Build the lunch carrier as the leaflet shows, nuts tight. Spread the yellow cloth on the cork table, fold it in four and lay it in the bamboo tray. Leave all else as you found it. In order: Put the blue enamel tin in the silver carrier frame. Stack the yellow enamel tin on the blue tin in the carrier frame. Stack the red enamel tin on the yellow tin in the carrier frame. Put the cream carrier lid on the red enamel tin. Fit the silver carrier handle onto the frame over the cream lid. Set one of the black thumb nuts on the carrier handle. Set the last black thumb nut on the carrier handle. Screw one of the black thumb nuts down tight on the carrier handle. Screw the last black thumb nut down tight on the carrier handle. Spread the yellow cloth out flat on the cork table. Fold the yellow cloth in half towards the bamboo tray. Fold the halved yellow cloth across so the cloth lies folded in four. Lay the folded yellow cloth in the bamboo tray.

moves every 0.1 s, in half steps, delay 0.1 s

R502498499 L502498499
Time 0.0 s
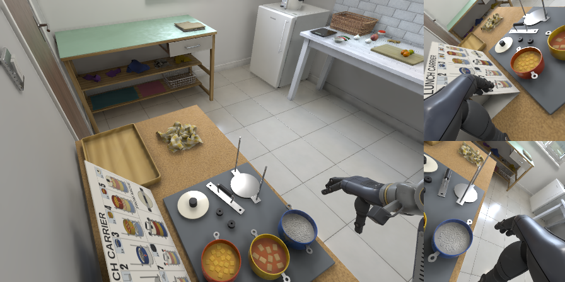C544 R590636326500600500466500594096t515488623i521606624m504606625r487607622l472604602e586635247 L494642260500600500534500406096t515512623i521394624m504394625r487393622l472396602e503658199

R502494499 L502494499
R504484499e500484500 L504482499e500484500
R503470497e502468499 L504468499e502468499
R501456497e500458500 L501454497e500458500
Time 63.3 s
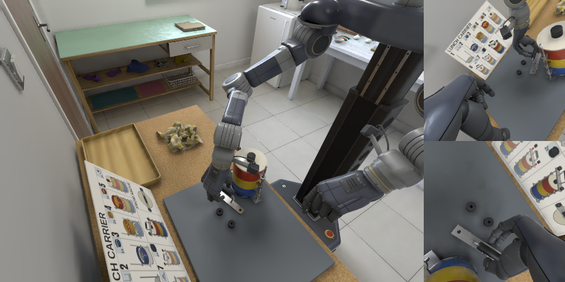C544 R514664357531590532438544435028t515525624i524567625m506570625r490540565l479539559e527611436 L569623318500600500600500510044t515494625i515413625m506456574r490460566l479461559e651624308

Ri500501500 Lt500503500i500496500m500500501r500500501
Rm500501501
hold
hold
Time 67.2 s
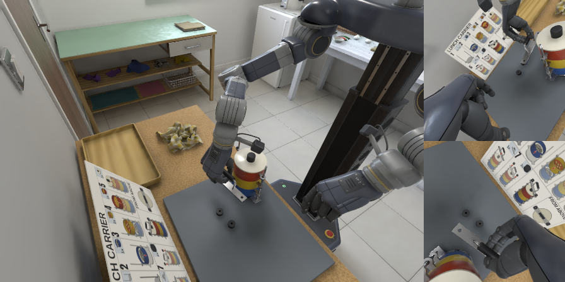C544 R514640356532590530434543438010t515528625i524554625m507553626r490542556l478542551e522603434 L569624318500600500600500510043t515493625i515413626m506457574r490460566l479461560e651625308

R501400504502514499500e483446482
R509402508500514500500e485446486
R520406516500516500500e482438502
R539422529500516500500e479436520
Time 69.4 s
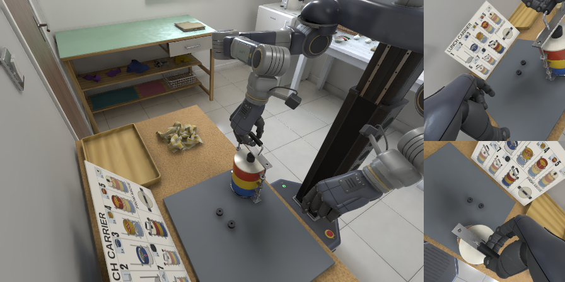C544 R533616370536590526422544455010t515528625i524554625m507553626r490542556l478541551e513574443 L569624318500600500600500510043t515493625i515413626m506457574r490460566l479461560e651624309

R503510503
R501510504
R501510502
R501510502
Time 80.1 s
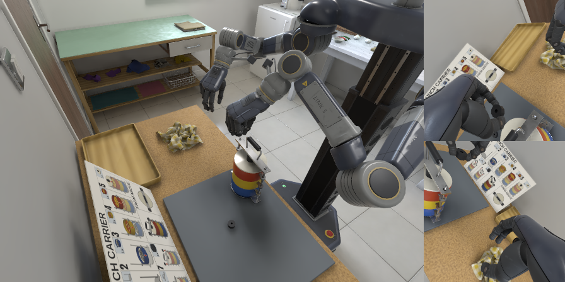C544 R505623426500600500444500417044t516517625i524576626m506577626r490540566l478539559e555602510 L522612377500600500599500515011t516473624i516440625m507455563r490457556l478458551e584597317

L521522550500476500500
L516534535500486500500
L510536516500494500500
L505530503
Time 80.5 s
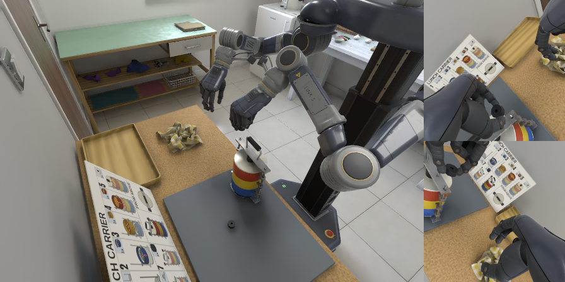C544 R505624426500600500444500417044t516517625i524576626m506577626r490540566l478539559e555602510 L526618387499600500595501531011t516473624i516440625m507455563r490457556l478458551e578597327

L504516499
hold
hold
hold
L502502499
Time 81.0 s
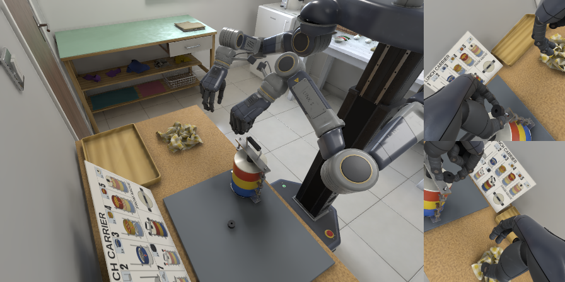C544 R505623426500600500444500417044t516517625i524576626m506577626r490540566l478539559e555601510 L526621387500600500595500531011t516473624i516440625m507455563r490457556l478458551e579600327

L501506497499500498500
L503510497
L504510499497500499500
L504510501
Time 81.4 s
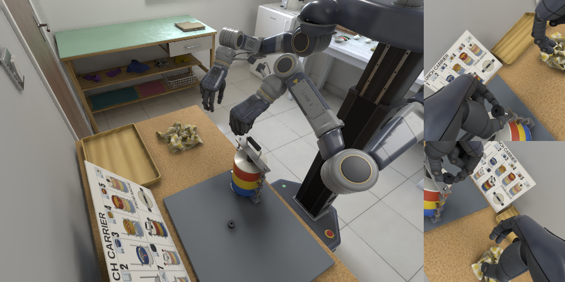C544 R505623426500600500444500417044t516517625i524576626m506577626r490540566l478539559e555601510 L526622387500600500595500531011t516473624i516440625m507455563r490457556l478458551e579601327

L503510501
L502510499
L503510497
L504510499
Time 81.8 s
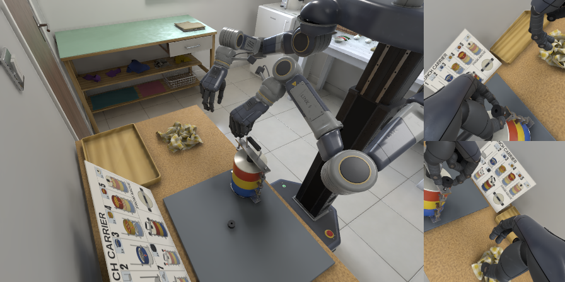C544 R505623426500600500444500417044t516517625i524576626m506577626r490540566l478539559e555601510 L526625387501600499595500531011t516473624i516440625m507455563r490457556l478458551e580602328

L502510499e501500496
L502510499
L504506499t500488497i502511497
hold
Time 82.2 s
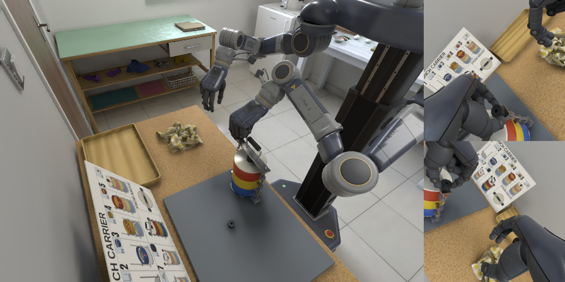C544 R505624426500600500444500417044t516517625i524576626m506577626r490540566l478539559e555602510 L526627387501600498595500531011t516473624i516440625m507455563r490457556l478458551e580602327

L504500499
hold
Lt500489497i501511496
R496498512 Lt500495499i501505499
R485498530 Lt500501500i500499500
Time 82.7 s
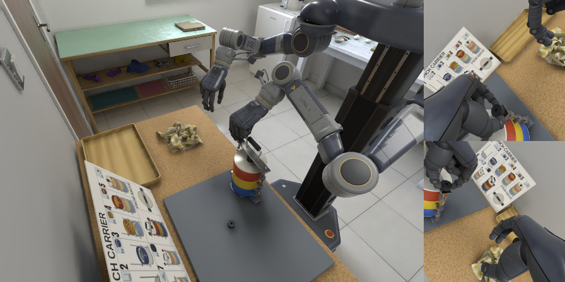C544 R505624426500600500444500417044t516517625i524576626m506577626r490540566l478539559e555602510 L526628387501600499595500531010t516473624i516440625m507455563r490457556l478458551e580603327

R475498546 L502498499t500502500i500498500
R470498556e523496513 Lt500503500i500497500
R468498561e522492514 L502480499t500504500i500497500
R465498565e516494509 L504454499t500508500i500489500m500501503r500502502l500501502
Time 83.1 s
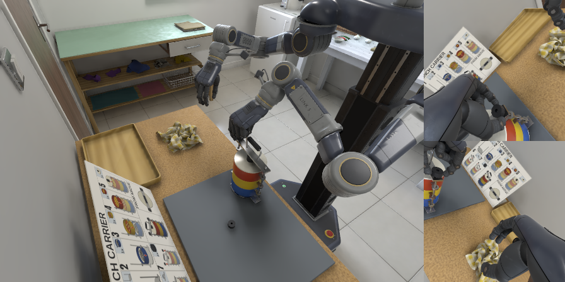C544 R499623437500600500444500417044t516517625i524576626m506577626r490540566l478539559e559602512 L526627387501600498595500531014t516475624i516437626m507455563r490457556l478458551e580602327

R467498560e511496507 L502438487500504500500t499516500i499481500m500501506r500501504
R473498551e506496504 L499438466500510500500t499517500i499479499m500500507r500502507l501502506
R484498533e503496503 L495452441502518499500t499511500m500500506l500501503
R496498512 L493474416502528499500t500504500i500493500m500500506r500501503l501502504
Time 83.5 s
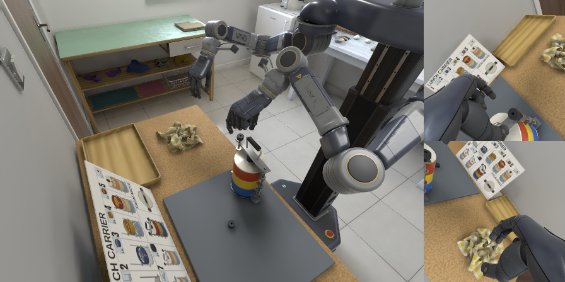C544 R492624448500600500444500417044t516517625i524576626m506577626r490540566l478539559e562601514 L526616383501600498596500528036t515489624i516420626m507456568r490458559l478459554e579597325

L491496404500534500500i500498500r500500502l501501503
L491514404501536502500r500500502
L492534414503538501500r500500502
L493554424502538499500r500500502l500500501e575538460
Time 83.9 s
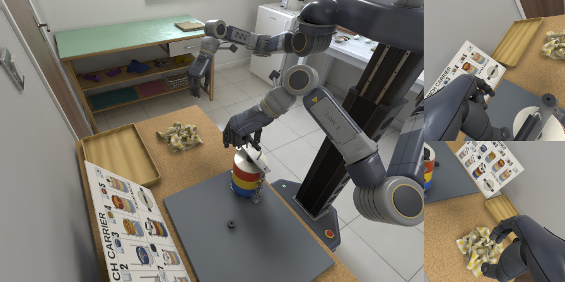C544 R491623450500600500444500417044t516517625i524576626m506577626r490540566l478539559e562600515 L523616362500600499600500501043t515493624i515413625m507456574r490459564l479461558e592600310

L495572434500536500500l500500501e571540472
L494582439501536502500e564542485
L495588442501536502500r500501501e555540494
L495588442501536502500
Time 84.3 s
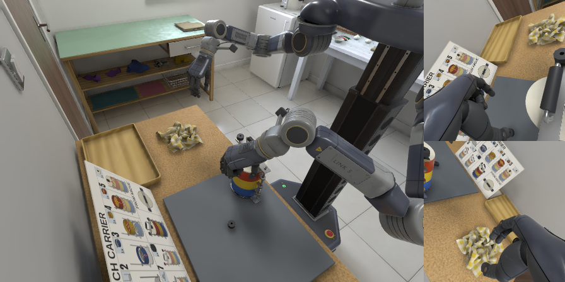C544 R491624450500600500444500417044t516517625i524576626m506577626r490540566l478539559e562601515 L521632348500600500596500474043t515493624i515413625m507456574r490459566l479461559e607609304

L496588444500538500500
L497586446500538500500
R502498499 L496582457501530502500
L498578469499518503500
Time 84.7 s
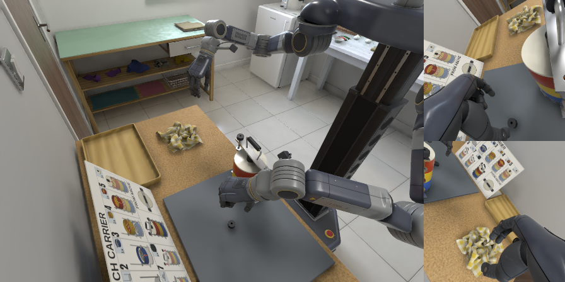C544 R491623450500600500444500417044t516517625i524576626m506577626r490540566l478539559e562600515 L520651336501600501586500449043t515493624i515413625m507456574r490460566l479461559e615615304

L501566483498510501500e504514511
L502550493e503510508
L502530499e503508508
L503512501e501504504
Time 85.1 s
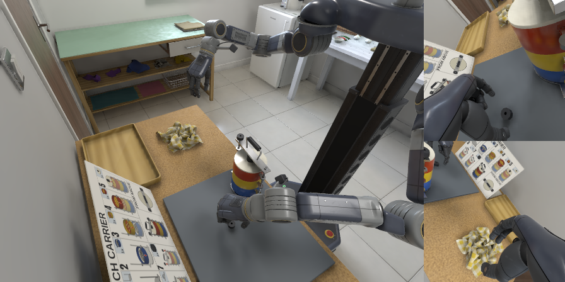C544 R491623450500600500444500417044t516517625i524576626m506577626r490540566l478539559e562600515 L519665333500600500582500443043t515493624i515413625m507456574r490460566l479461559e616618307

L502502499
hold
Rm500499499
Rt500499500i500502500m500498499
Rt499493501i498510502m499490496
Rt499482501i495520501m499474478
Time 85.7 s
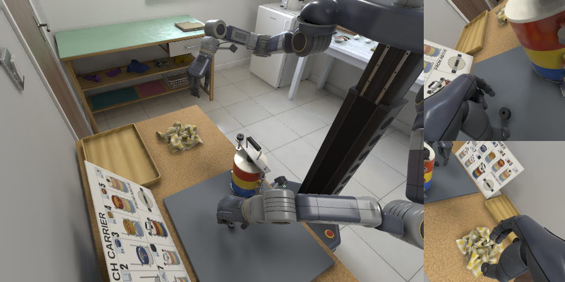C544 R491623450500600500444500417044t516517625i524576626m506576625r490540566l478539559e562600515 L519666333500600500582500443043t515493624i515413625m507456574r490460566l479461559e616619307

Rt500475499i495522499m500469458
Rt500478497i494519496m501479458
Ri495511497m501493475
Ri497506498m501500488
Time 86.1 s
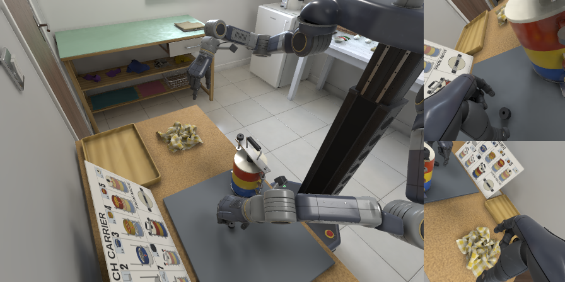C544 R491623450500600500444500417060t515496625i519597626m505546594r490540566l478539559e562600515 L519666333500600500582500443043t515493624i515413625m507456574r490460566l479461559e616619307

Rm500500495
Rt500502500i500499500 Lt500499500i500502500
Rt501513501i500493501 L502504499t500495500i500506500
Rt500516501i499488500 L502512499
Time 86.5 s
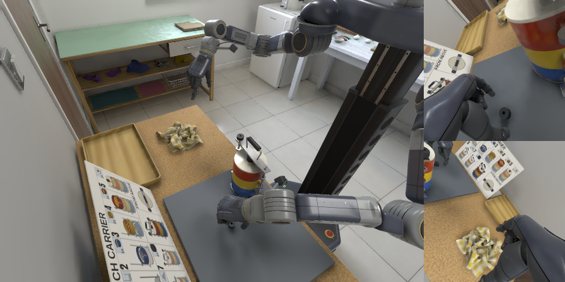C544 R491623450500600500444500417070t515488623i515603625m506544575r490540566l478539559e562600515 L519666333500600500582500443043t515493624i515414625m507456574r490460566l479461559e616619307

Rt500515501i500490500 L503520501t500495500i500506500
Rt500506500 L504522501t500496500i500505500
Rt500504500i500503499 L504518499i500505500
Rt500508500i500497500m500500498r500500499 L501514497t500497500i500505500
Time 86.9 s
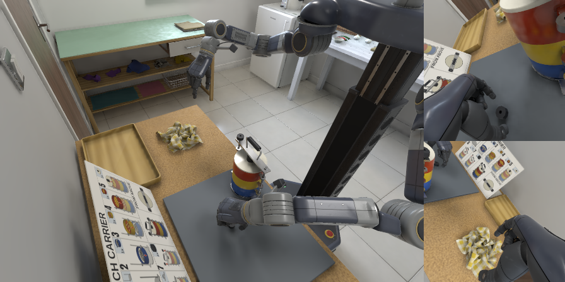C544 R491623450500600500444500417046t515505624i515590626m506543575r490540566l478539559e562600515 L519669333500600500582500443034t515487624i515421625m507456574r490460566l479461559e616620309

Rt500502500i500496500m500500499r500500499 L502514499t500496500i500504500
Rt500504500 L503514501t500496500i500504500
Rt500507500i500491500m500500498r500500498l501500498 L503510501t500496500i500504500
Rt500498500i500499500m500500501r500500501l501500501 Lt500496500i500504500
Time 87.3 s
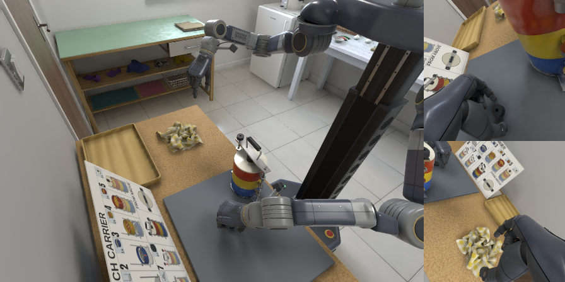C544 R491623450500600500444500417041t515509624i515588626m506543574r490540566l478539559e562600515 L519672333500600500582500443028t515484624i515426625m507456574r490460566l479461559e616621310

Ri500501500m500500501r500500501 Lt500496500i500504500
Lt500496500i500504500
Lt500496500i500504500
Lt500496500i500504500
